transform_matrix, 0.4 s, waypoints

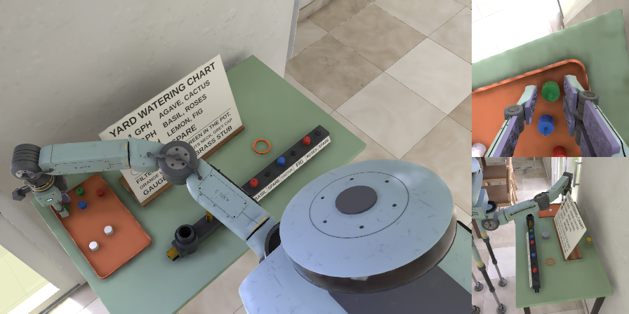R 806 329 34, 0 0 -100, 94 -33 0, 32. Base. Camera 71 308 1160, 40 -35 -85, -66 -75 0
matrix: 0.334 0.942 0.001 0.806 0.942 -0.334 0.002 0.329 0.002 0.000 -1.000 0.034; gripper: 0.032
base: 0.000 0.000 0.000

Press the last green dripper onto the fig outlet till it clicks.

matrix: 0.334 0.943 0.002 0.806 0.943 -0.334 0.003 0.329 0.003 0.001 -1.000 0.026
